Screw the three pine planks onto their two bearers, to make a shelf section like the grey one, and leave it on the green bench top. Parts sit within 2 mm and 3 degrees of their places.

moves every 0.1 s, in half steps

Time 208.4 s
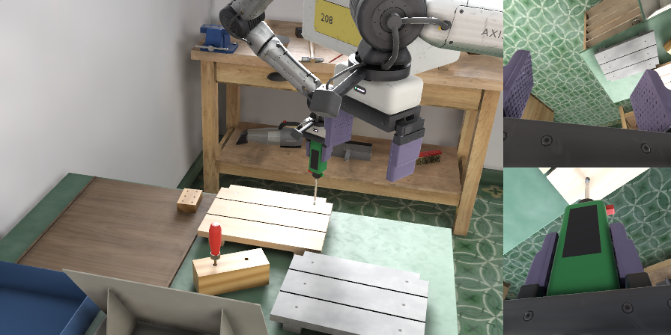C530 R554717652500600500421500562042e496621681 L539589418500600500440500580094e619556426

R499514498
R499516498
hold
R497518499
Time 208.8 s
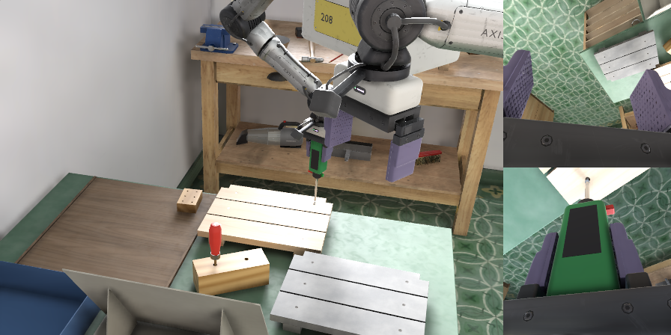C530 R554717652500600500421500562042e496621681 L538589419500600500440500580094e619556426

hold
hold
R499518498
hold
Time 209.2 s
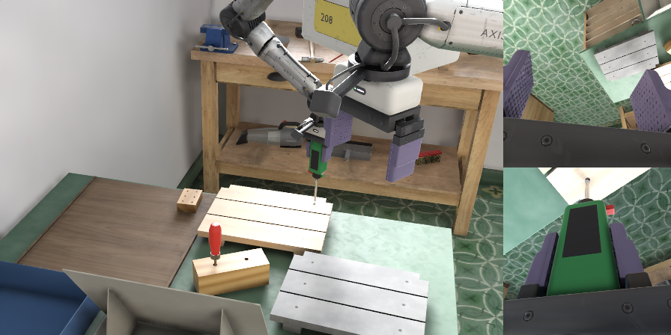C530 R554717652500600500421500562042e496621681 L538589419500600500440500580094e619556426

R499518498
R497518499
hold
R497518499
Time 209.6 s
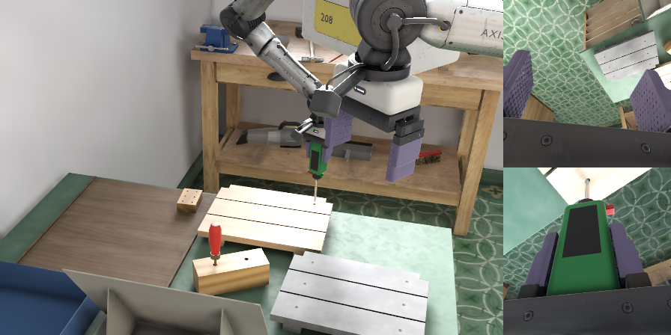C530 R554718652500600500421500562042e496621681 L538589419500600500440500580094e619556426

hold
R500518500
hold
R497518499
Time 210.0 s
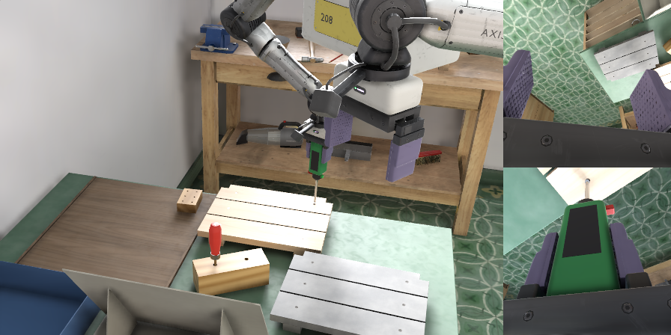C530 R554718652499600499421500561042e497622681 L538589419500600500440500580094e619556426

R497518499
hold
hold
R499518498
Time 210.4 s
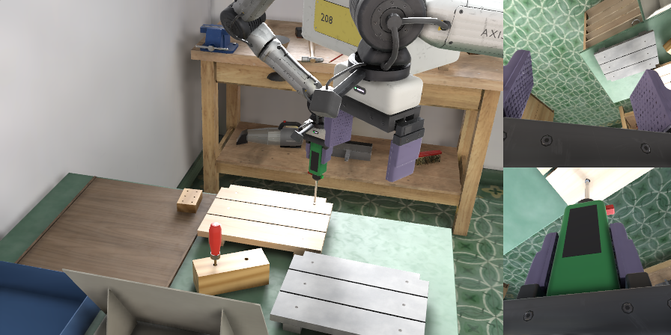C530 R554719652500600500421500561042e497622681 L538589419500600500440500580094e619556426

hold
hold
R498518501
hold
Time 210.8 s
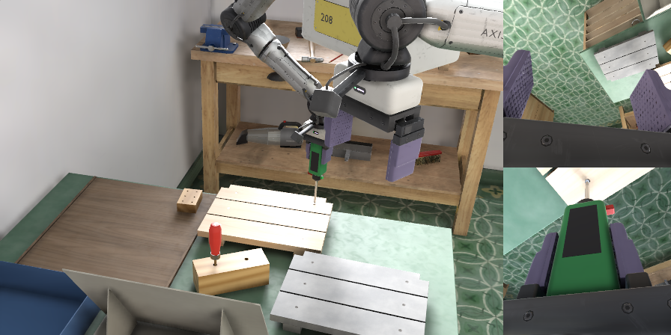C530 R554719652499600499421500561042e497622680 L538589419500600500440500580094e619556426

hold
R499518498
hold
hold
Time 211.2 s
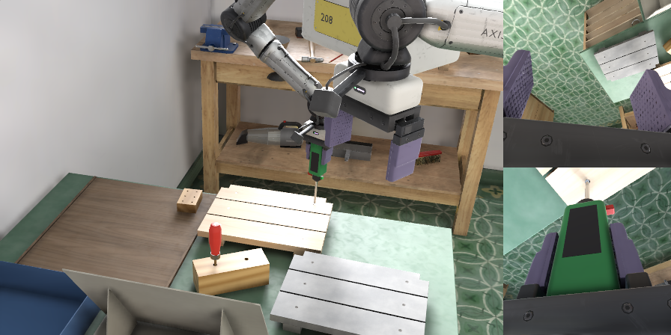C530 R554719652499600499421500561042e497622680 L538589419500600500440500580094e619556426

R497518499
hold
hold
R499518498
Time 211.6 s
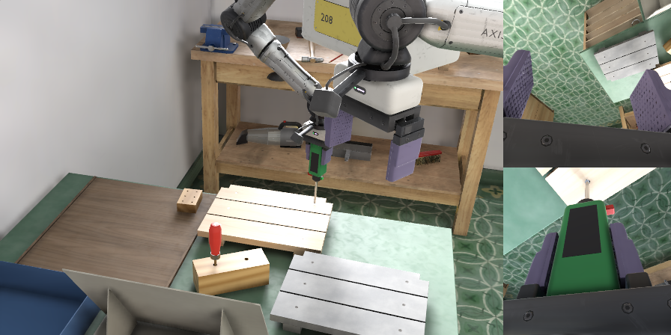C530 R554720652500600499421500561042e497622680 L538589419500600500440500580094e619556426

hold
hold
hold
hold
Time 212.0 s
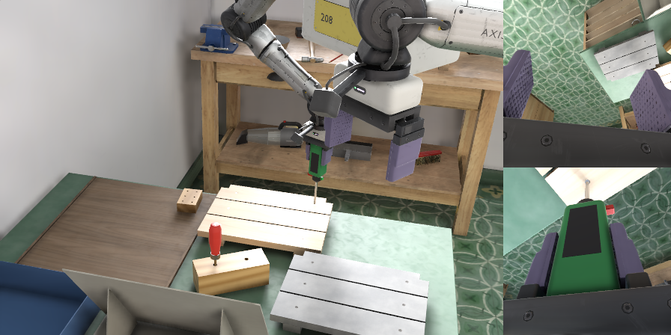C530 R554720652499600500421500561042e497623680 L538589419500600500440500580094e619556426

hold
hold
R497492499
R497466499
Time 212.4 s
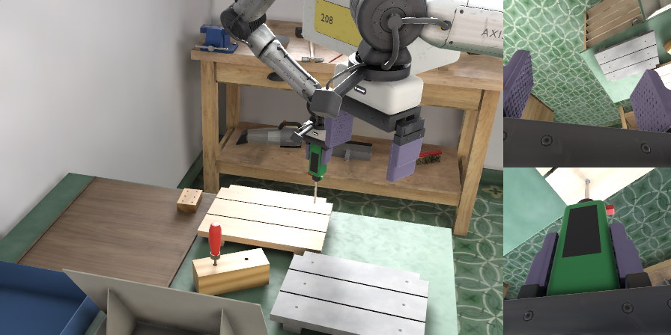C530 R554719652500600500421500562042e497622680 L539589418500600500440500580094e619556426

R496438495
R490428487
R471448456e471480498
R453474427
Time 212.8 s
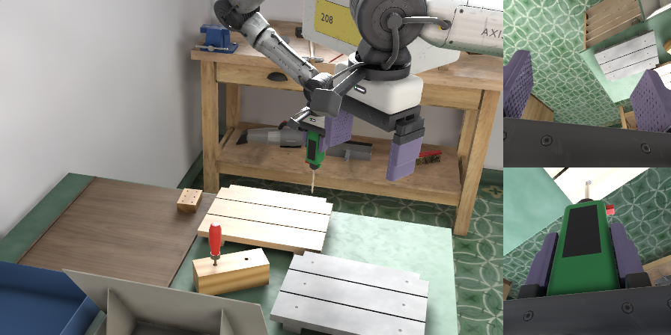C530 R549706646500600500422500562042e492616683 L539589419500600500440500580094e619556426

R443492412
R442498412
R440500413
R442500412e470524463
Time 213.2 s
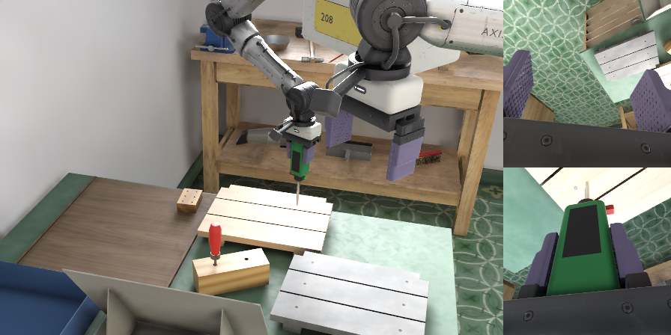C530 R537706627500600500422500562042e486619677 L539589418500600500440500580094e619556426

R442500412
R439500411
R442498412
R442498412
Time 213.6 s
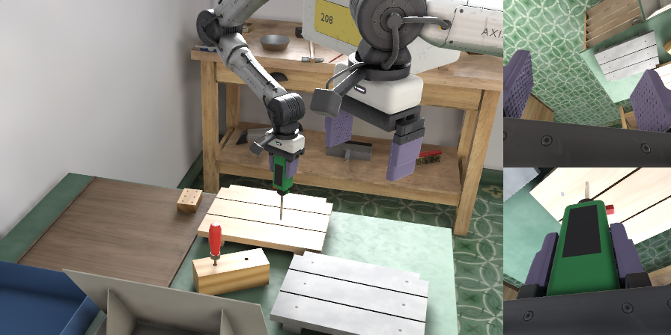C530 R524706608500600500422500562042e480625668 L539589418500600500440500580094e619556426

R442498412e471524447
R440500413e469524444
R439500411e471522443
R442498412
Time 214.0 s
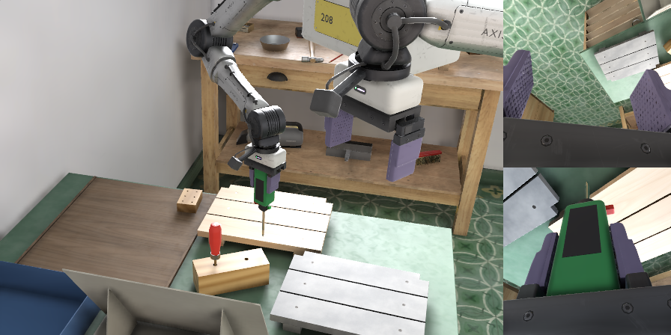C530 R511706589500600500422500562042e474630657 L539589418500600500440500580094e619556426

R443498416
R447502423
R465516448
R484528474
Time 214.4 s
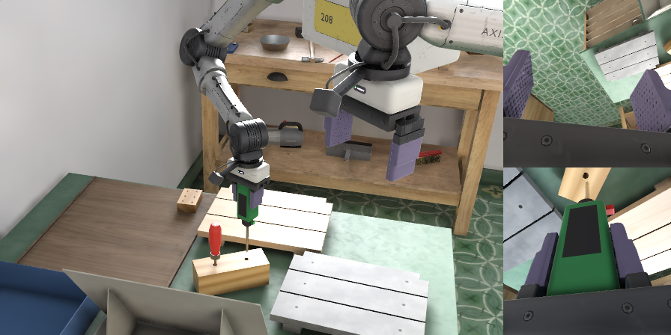C530 R502709575500600500422500562042e471634646 L538589418500600500440500580094e619556426

R497522493
hold
hold
hold
R501504502
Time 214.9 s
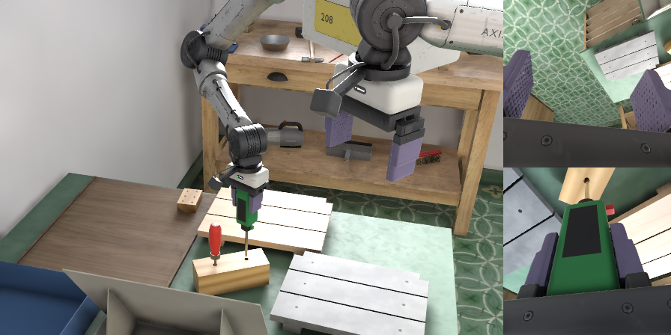C530 R501711574500600500422500562042e471635644 L539589418500600500440500580094e619556426

R501508502
R503512501
R500514500
R500520500
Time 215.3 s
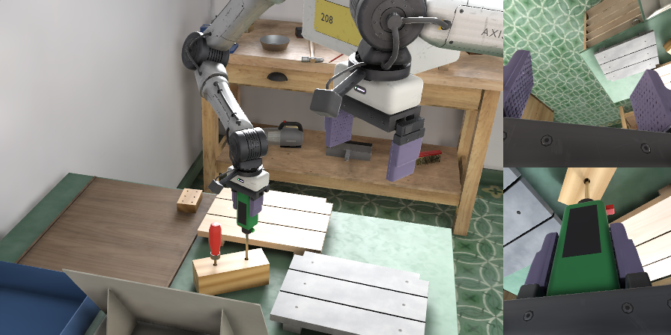C530 R502714575500600500422500562042e472636644 L539589418500600500440500580094e619556426

R500526500
R500534500e503508488
R500536500
R498536501
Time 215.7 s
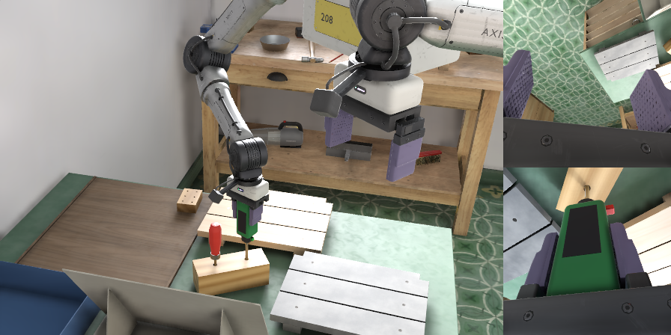C530 R502720574500600500422500562042e474638642 L539589418500600500440500580094e619556426

R500536500
R500530500
R500520500
R498512501
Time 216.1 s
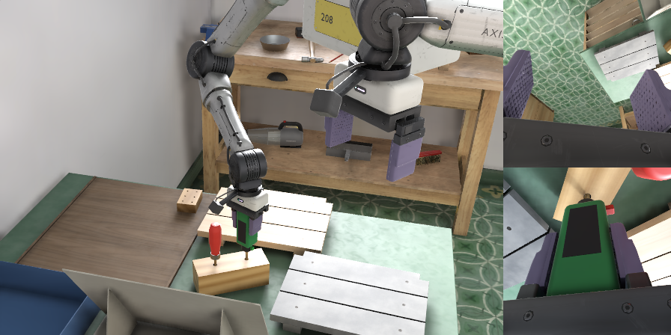C530 R502727574500600500422500562042e476640640 L539589418500600500440500580094e619556426

R498506501
hold
hold
R501500502500500500528
hold
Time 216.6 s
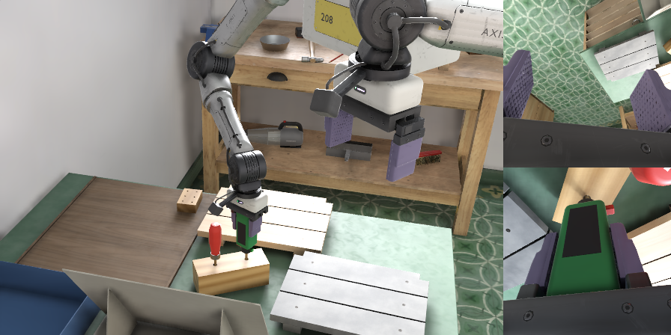C530 R502728574500600500422500562042e476640640 L539589418500600500440500580094e619556426

hold
hold
hold
hold
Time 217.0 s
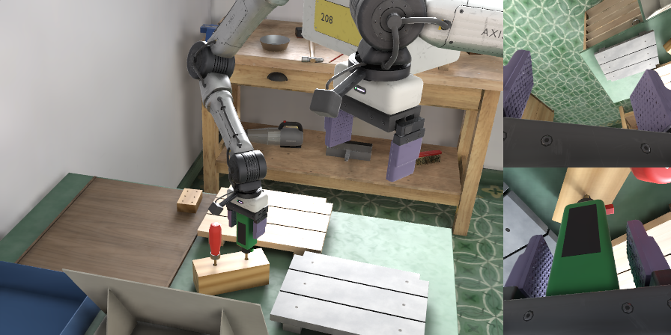C530 R502728575500600500422500562070e476640640 L539589418500600500440500580094e619556426

hold
hold
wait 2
R500478500
R500452500
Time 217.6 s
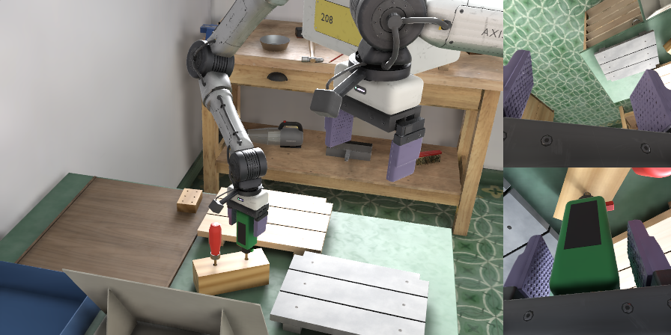C530 R502725574500600500422500562070e476640641 L539589418500600500440500580094e619556426

R498428501
R500414500e473472517
R503408503
R507412510
